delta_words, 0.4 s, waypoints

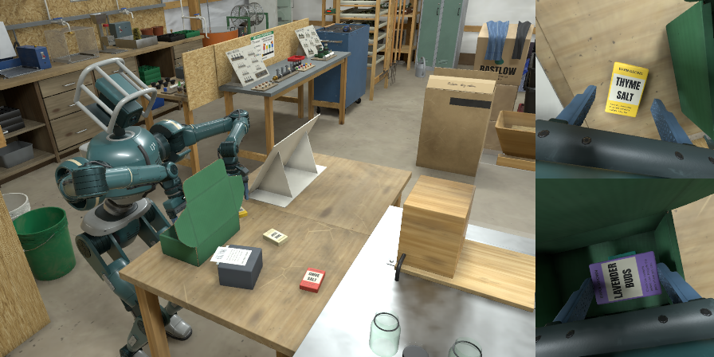R -297 803 1213, 33 92 -20, -51 -1 -86, 89. L -162 835 1440, 6 99 -13, -88 -1 -48, 80. Base. Camera 1696, -2 46 89, 100 4 0

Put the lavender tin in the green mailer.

R right 3 down 56 away 1 tipaway 0 close 13 L right 0 tipaway 0 B500500500
